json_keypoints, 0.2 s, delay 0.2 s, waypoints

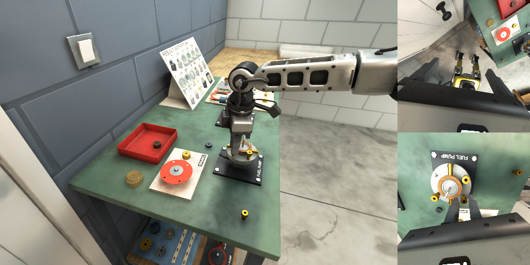R 455 -309 104, 0 0 -100, -90 45 0, 22. L 380 136 457, 0 0 -100, 0 -100 0, 110. Base. Head -25 36. Camera 119 -37 460, 73 -34 -59, -42 -91 0
{"right": {"points": [454.2, -309.0, 223.5, 473.2, -318.5, 103.6, 435.9, -299.9, 103.5]}, "left": {"points": [380.2, 135.7, 577.4, 380.4, 70.6, 457.5, 380.3, 200.6, 457.4]}, "base": [0.0, 0.0, 0.000], "head": [-0.437, 0.628]}

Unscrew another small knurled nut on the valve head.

{"right": {"points": [454.1, -308.6, 222.9, 468.9, -307.3, 102.9, 439.9, -310.0, 102.8]}, "left": {"points": [379.7, 136.6, 578.2, 380.0, 71.5, 458.2, 379.8, 201.5, 458.1]}, "base": [0.1, 0.2, 0.000], "head": [-0.430, 0.622]}
